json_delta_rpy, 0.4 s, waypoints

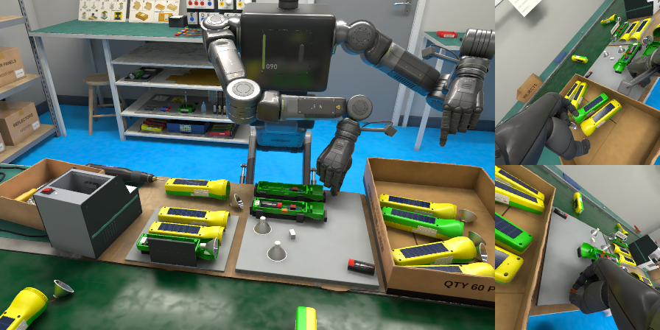R 412 159 777, 0 0 -100, 86 -51 0, 0, tips 15 36 124, 16 57 126, 7 44 71, -10 40 63, -21 39 58. L 418 395 954, 0 0 -100, -91 42 0, 31, tips 15 -15 124, 15 -79 125, 6 -43 74, -10 -40 66, -22 -39 60. Camera 1252 2 1322, -86 -9 -50, -10 99 1

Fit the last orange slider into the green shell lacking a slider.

{"right": {"position": {"x": 6.2, "y": -18.6, "z": 36.5}, "rotation": {"roll": -2.5, "pitch": 1.1, "yaw": 5.2}, "thumb": {"thumb_x": 0.2, "thumb_y": 2.7, "thumb_z": -0.8}, "index": {"index_x": 0.3, "index_y": -2.7, "index_z": -0.7}, "middle": {"middle_x": 0.0, "middle_y": -0.1, "middle_z": -0.4}, "ring": {"ring_x": -0.1, "ring_y": 0.1, "ring_z": -0.5}, "little": {"little_x": 0.3, "little_y": 0.0, "little_z": 0.0}}, "left": {"position": {"x": 0.1, "y": 0.0, "z": 0.0}, "thumb": {"thumb_x": 0.7, "thumb_y": 0.4, "thumb_z": 0.0}, "index": {"index_x": 0.0, "index_y": -0.2, "index_z": 0.0}, "middle": {"middle_x": 0.0, "middle_y": 0.3, "middle_z": -0.4}, "ring": {"ring_x": 0.0, "ring_y": 0.0, "ring_z": 0.1}, "little": {"little_x": 0.7, "little_y": 0.4, "little_z": -0.1}}}
